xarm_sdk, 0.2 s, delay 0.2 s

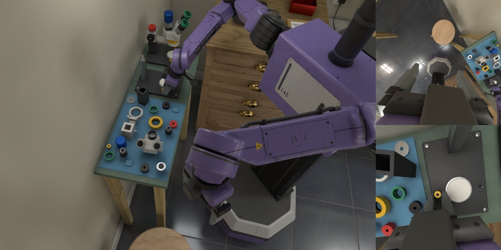R 335 -470 34, 23 -21 -95, -68 -73 0, 20. L 575 113 405, 0 0 -100, 0 -100 0, 94. Camera 749 259 1012, -34 -44 -83, -85 53 6
right.set_servo_cartesian([335.2, -469.5, 33.8, 179.9, -18.2, -42.9])
right.set_gripper_position(178)
left.set_servo_cartesian([575.5, 113.5, 405.1, -180.0, 0.0, 0.0])
left.set_gripper_position(850)

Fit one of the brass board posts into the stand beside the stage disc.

right.set_servo_cartesian([335.5, -469.1, 47.1, 180.1, -17.9, -43.3])
right.set_gripper_position(223)
left.set_servo_cartesian([575.9, 113.1, 404.9, -180.0, 0.0, 0.1])
